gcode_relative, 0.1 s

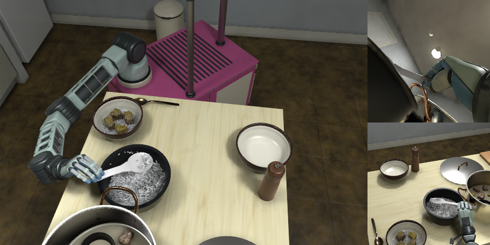R 728 618 136, -39 90 -16, -30 4 95, 0, tips 13 33 104, 17 45 105, 4 44 105, -10 42 101, -23 42 92. Camera 777 1105 913, -36 -50 -79, -80 60 -2

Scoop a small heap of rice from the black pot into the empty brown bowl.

G4 P0
